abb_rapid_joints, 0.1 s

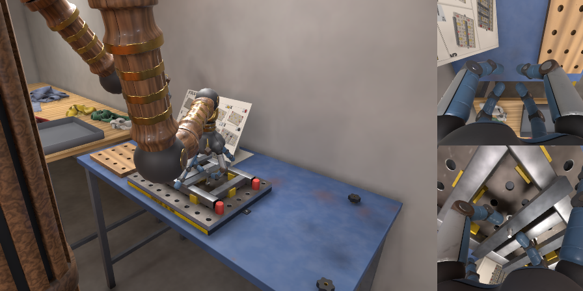R joints -11 6 -20 93 2 -99 -59, 520 1 926, -1 0 -100, 0 100 0, 41, tips 0 -31 163, 145 0 159, 0 30 163, -145 0 158. L joints 1 32 37 79 -19 -105 7, 681 512 1057, 0 0 -100, -71 -71 0, 42, tips 0 31 179, 31 0 179, 0 -30 179, -31 0 179. Torso joints 654. Base. Camera -163 -663 1454, 69 61 -39, 67 -74 1
T_ROB_R: MoveAbsJ [-10.5,5.9,-20.2,92.9,2.0,-98.6,-59.2], vmax, fine, tool0;
T_ROB_R: g_MoveTo 41.1;
T_ROB_R: Set_thumb [0.0,-30.5,162.8];
T_ROB_R: Set_index [144.6,-0.2,158.9];
T_ROB_R: Set_middle [-0.1,30.2,162.6];
T_ROB_R: Set_ring [-145.2,-0.2,158.3];
T_ROB_L: MoveAbsJ [0.6,32.3,37.0,79.4,-19.1,-105.1,6.7], vmax, fine, tool0;
T_ROB_L: g_MoveTo 41.6;
T_ROB_L: Set_thumb [0.0,30.9,179.1];
T_ROB_L: Set_index [30.9,0.1,179.0];
T_ROB_L: Set_middle [-0.3,-30.3,179.2];
T_ROB_L: Set_ring [-31.0,-0.2,178.7];
Set_torso [654.0];
Set_base [0.0,0.0,0.0];

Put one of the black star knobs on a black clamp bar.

T_ROB_R: MoveAbsJ [-10.5,6.0,-20.2,93.2,2.1,-99.0,-59.3], vmax, fine, tool0;
T_ROB_R: g_MoveTo 41.4;
T_ROB_R: Set_index [145.2,-0.2,157.8];
T_ROB_R: Set_middle [-0.1,30.8,162.7];
T_ROB_R: Set_ring [-146.5,-0.2,157.5];
T_ROB_L: g_MoveTo 42.1;
T_ROB_L: Set_thumb [0.0,31.0,179.1];
T_ROB_L: Set_index [31.0,0.1,179.0];
T_ROB_L: Set_middle [-0.3,-30.4,179.2];
T_ROB_L: Set_ring [-31.1,-0.2,178.7];
